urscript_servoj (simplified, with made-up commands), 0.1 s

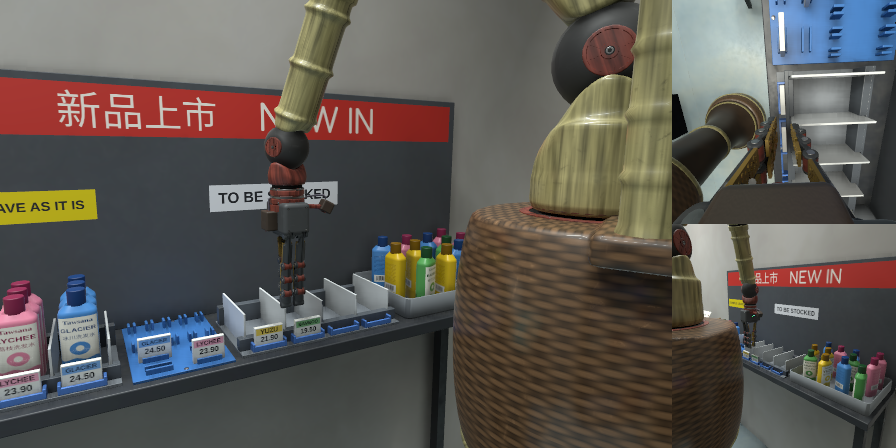R joints -6 20 45 92 0 22 -60, 528 49 100, 0 0 -100, 91 -41 0, 22. Torso joints 417. Base. Camera -35 662 368, 58 -80 -16, -81 -59 0
servoj([-0.0985, 0.3575, 0.7897, 1.6037, -0.0046, 0.3829, -1.0402])
rq_move(213)
set_torso([0.417])
set_base([0.000, 0.000, 0.0000])

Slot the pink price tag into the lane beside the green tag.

servoj([-0.1862, 0.4173, 0.7546, 1.5290, 0.0010, 0.4369, -0.9577])
set_base([0.000, 0.000, -0.0002])
